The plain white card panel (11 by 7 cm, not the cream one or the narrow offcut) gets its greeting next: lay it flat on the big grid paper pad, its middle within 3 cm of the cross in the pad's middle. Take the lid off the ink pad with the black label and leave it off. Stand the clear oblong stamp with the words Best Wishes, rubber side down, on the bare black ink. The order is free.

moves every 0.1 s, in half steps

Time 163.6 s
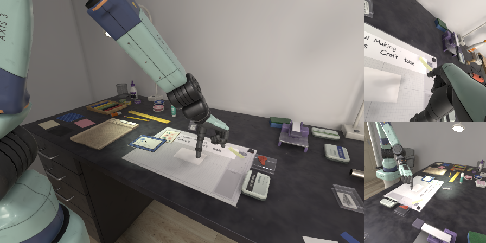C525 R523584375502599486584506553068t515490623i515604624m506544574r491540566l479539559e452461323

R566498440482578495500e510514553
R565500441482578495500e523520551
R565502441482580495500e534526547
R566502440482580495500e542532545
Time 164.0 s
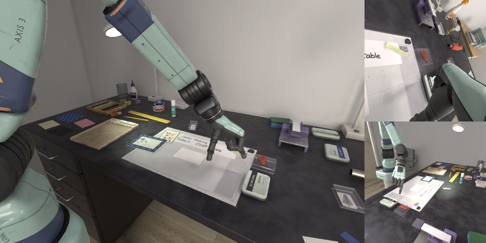C525 R534584365496597477599507510068t515490623i515604624m506544574r491540566l479539559e454463331

R568502436482578495500e552540543
R569504433482576495500e558546540
R566510435484568496500
R561516440486558497500
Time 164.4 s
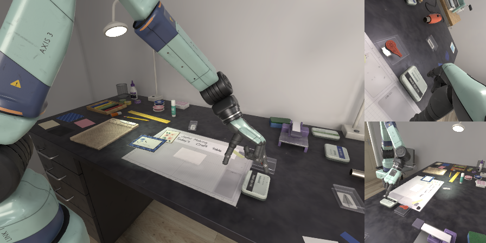C525 R545584354486595472594504466068t515490623i515604624m506544574r491540566l479539559e463470337

R544528455490540497500
R528534472
R514528487498508499500
hold
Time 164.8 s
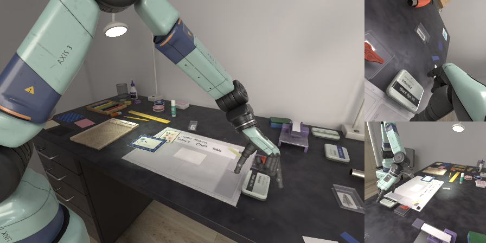C525 R550589348482594471586501450068t515490623i515604624m506544574r491540566l479539559e470476341

hold
hold
hold
Ri501500500m500500501
Rt500499500i503500500m499501512
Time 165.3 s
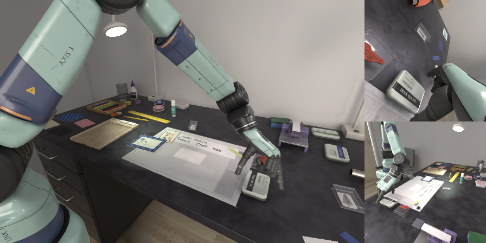C525 R551590347482594471586501450068t515490623i515604624m506544575r491540566l479539559e471477341

Rt500498500i506501500m498514535
Ri507502500m499537547
Ri506502500m501557536
Rm502547516
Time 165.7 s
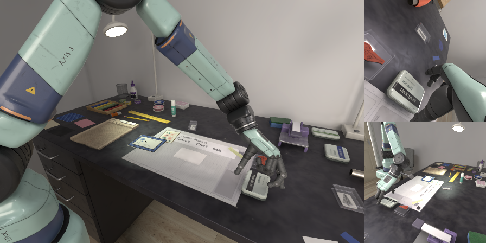C525 R551590347482594471586501450094t515488623i523606624m505589626r491540566l479539559e471477341

Rm501528502
hold
Rm500504499
R498510499t500504501i500495501m500496499
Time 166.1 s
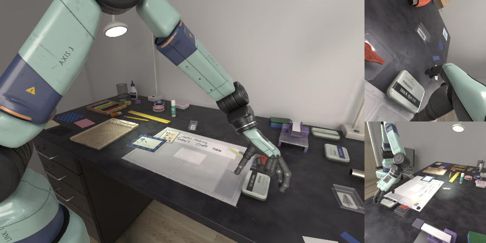C525 R551590347482594471586501450096t515488623i524606624m506606625r491540566l479539559e471477341

R496526500
R495540502t500507501i500493501m500495500
R496540503t500506500i500495500m500494500
R499534502t501512502i500494501m500493501r499500499l500500499
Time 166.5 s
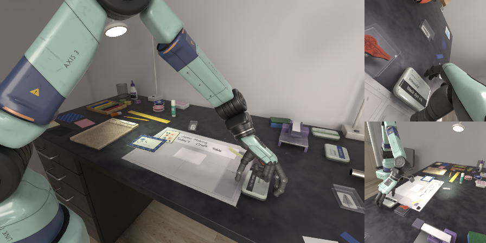C525 R550595348482594471586501450088t515496624i524598626m506600625r491540566l479539559e472479343

R500524500t500501500i500499500m500497500r499500500l500500501
R500516500l500500501
hold
hold
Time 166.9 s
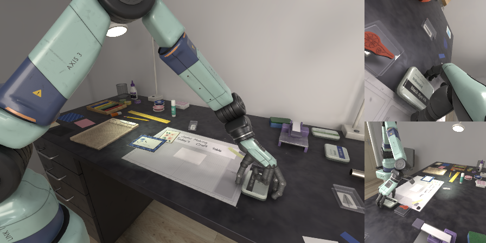C525 R550598348483594471586500450084t515497625i523596626m506596625r490540566l479539560e473480344

hold
Rt500511500i501490500m500488500
hold
Rt500511500i501489500m500488500
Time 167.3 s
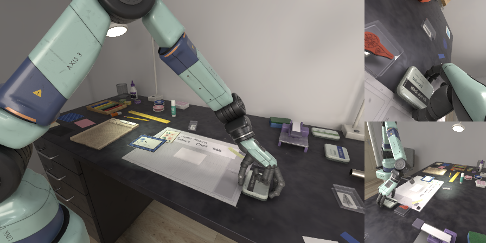C525 R550598347483594470586500450068t515506625i523591625m506587625r490540566l479539560e473480344

Rt500509500i501488500m500495500
Rt500506500i500497500l500500499
Rt501525498i500490501m500487498r500501498l500500498
Rt503541491i499482499m500478495r500500497l501500497
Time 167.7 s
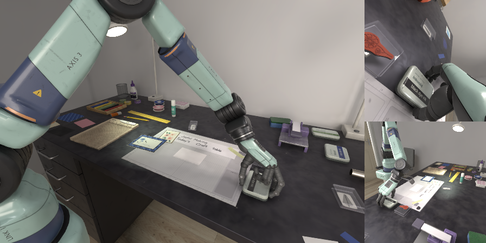C525 R550598348483594470586500450063t516509625i523588626m506587625r490540565l478539559e473480344

Rt503546488i499478498m500475493
R497506501497500505500t503546486i499476497m500472492r500500497l501501497
R498506504488500510500i499476497r500500497
R500506504482500513500l500500498
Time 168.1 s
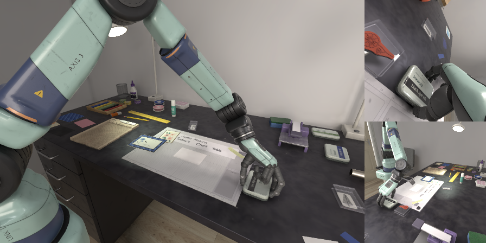C525 R551598348481593467586500449061t516510625i523587625m507586625r490540561l479540555e474481345

R499506506478500516500t502545487r500500497l500500498
R500506504482500513500t502542489i499479498m499474493l500500498
R498506504488500510500t501537491i499482498m499478495r500501497l500501498
Rt501533493i499484499m500480496l500501498
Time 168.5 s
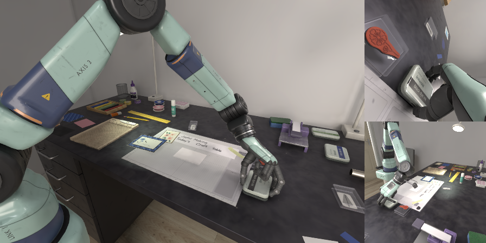C525 R551597348476588458586500449061t515510625i523587625m506586625r490540558l478540553e476485348

Rt501529495i499486500m500482497r500501498l500501498
Rt500527496i500488500r500501498
Rt500526496l500501499
Rt500521498i500490500m500486498
Rt500507500i500497500m500495500r500500501
R498502499t500499500i500501500m500501500l500499501
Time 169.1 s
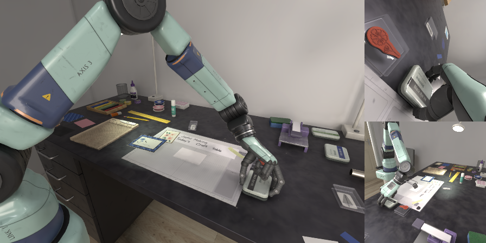C525 R551597348476587458586500449063t515508625i523587626m506586626r490541556l478542551e476485348

Rt500498500i500504500m500504500e505500491
R498500499504500502500t500496500i500506500m500505500
R498496499517500493500t500486499i500512500m500513500r500499504l501499503
R498490499532500483500t500489500i501512500m500508500
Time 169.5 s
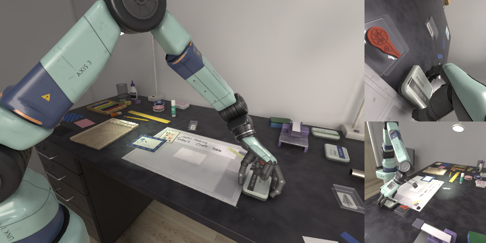C525 R550597348476589460586501450076t515502625i523594626m506594626r490541558l478541553e476485347

R501486498544500473500t500495500i501512499m500502500
R502488501549500472500i501500500r500500502l500500502
R503492504550500470500t500503500i500494500r500500502
R503496506549500472500i500495500r500500502l500500502
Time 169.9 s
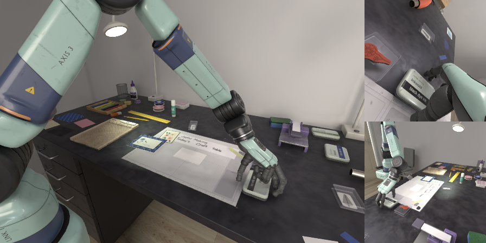C525 R551596349491598485586500450085t515497625i524599627m506596626r490540562l478540556e470476340

R502498505534500479500r500500502
R501500503519500490500i500499499r500500502l500500502
Ri500498500m501500499r500500502
Rr500500502
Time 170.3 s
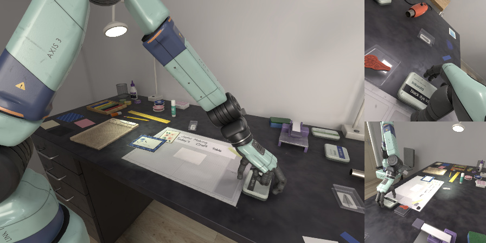C525 R552596351500600500587500450082t515498624i524596625m506596626r490540565l478540558e467473339

Rl501500501
Rl501499502
Rt500512500i500488500m500488500
hold
Rt500511500i500489500m500488500
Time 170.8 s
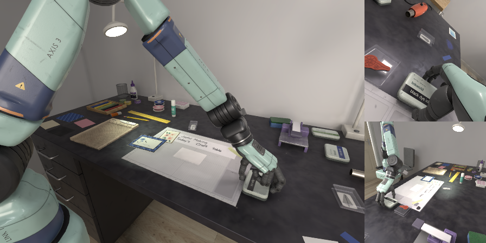C525 R552596350500600500587500450065t515506625i524587626m507587625r490540566l479539560e467473339

Rt500501500i500501500m499500500l500500499
Rt500506500i499500500m500499500r500500498l500500498
Rt500508500i500499500r500500497l501500497
Rt500509500i500496500m500496500r500500497
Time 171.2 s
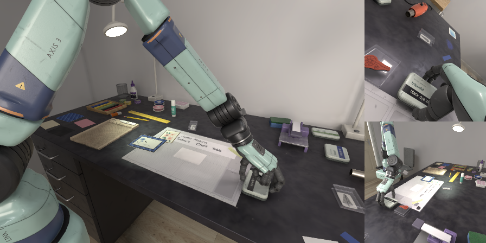C525 R552596350500600500587500450065t515507625i524587626m507587625r490540564l479539557e467473339

Ri500495500m500495500r500500497l501501497
Rm500494499r500500497
Rr500500497l500500498
Rr500500497l500500498
hold
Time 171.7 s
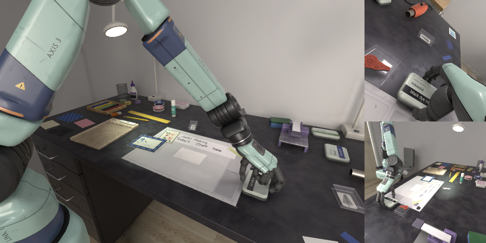C525 R552596350500600500587500450064t515507625i524586626m507586625r490540560l479540554e467473339

R500496500t500509500m500496500r500501497l500501498
R501480498
R506464497e490484477
R529454484r499501499l500501499e498488465
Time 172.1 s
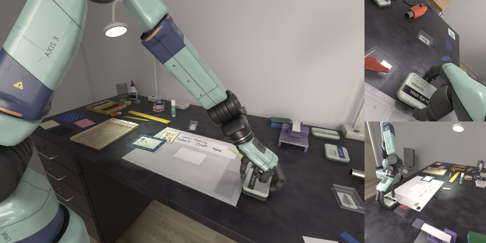C525 R552593350500600500587500450064t515507625i524586626m507586625r491541557l479541552e466472337

R556454471e514498460
R581466454e531512462
R592486449t501509500r500501499e547526466
R588510449e554536474
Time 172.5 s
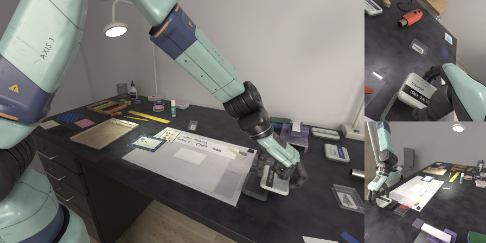C525 R563587344500600500587500450064t515507625i524586626m507586625r490542556l478542552e470473331

R574530458e554542483
R548546473e545540496
R526552484
R510548494
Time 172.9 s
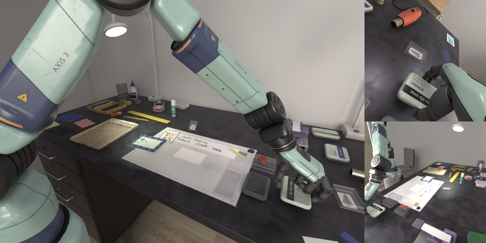C525 R573594339499600500587501450064t515507625i524586626m507586625r490542556l478542551e478480329

R504538497
R500524500
hold
hold
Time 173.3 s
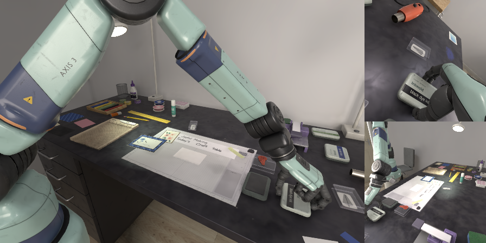C525 R574598338500600500587500450064t515507625i524586626m507586625r490542556l478542551e480482331

hold
Rt500504500i500498500m500498500
R499502502t499500500i500500501m500500501
Rt500498500i500502500m500502500
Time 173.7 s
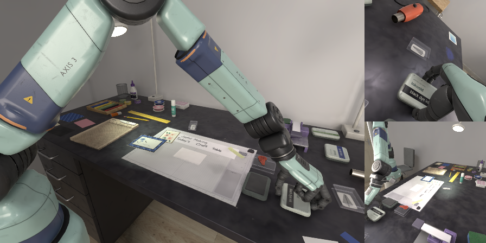C525 R574598338500600500587500450066t515506625i524587626m507586625r490542556l478542551e480482331

Rt500496500i500504500m500505500
R500502500t500495500i500506499m500507500r500499502l500499502
Ri500506499m500507500r500497503l500499504
Rt500498500i500503500m500507500r500499506l500499503
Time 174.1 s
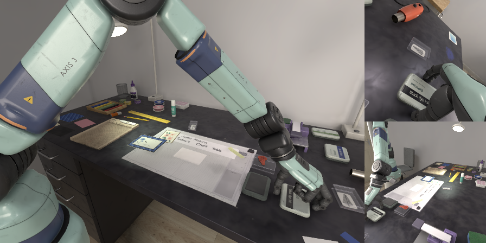C525 R574598338500600500587500450076t515501625i524593625m507592625r490540559l478540554e480482331

Rr500499504l501498503
R499486502r500500503l501498503
R499458502i500499500m499502501r500500502l501499503
R491430518m499499501r500500502
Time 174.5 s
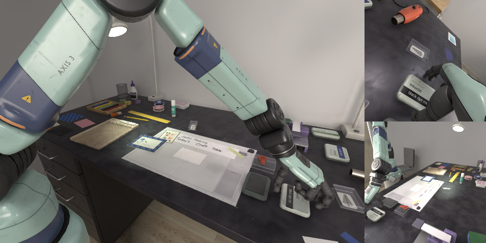C525 R574595339500600500587500450079t515501625i524593626m506596625r490540563l479539558e479481331

R475412543500498500500m500497500r500500502l500500502
R456424579500496500500r500500502e449458507
R441450607500492500500
R431480622499490502500r500500501
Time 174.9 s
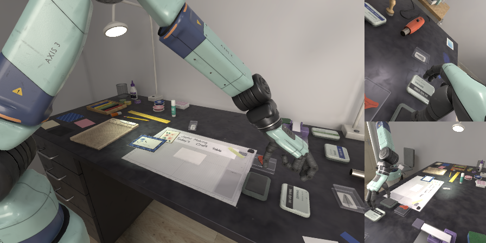C525 R566583352500600500588500452077t515501625i524593625m506593625r490540565l478539559e471474331

R427494631499488502500
R426498633500488500500
R425500634500488500500e471496546
R425500634500486500500
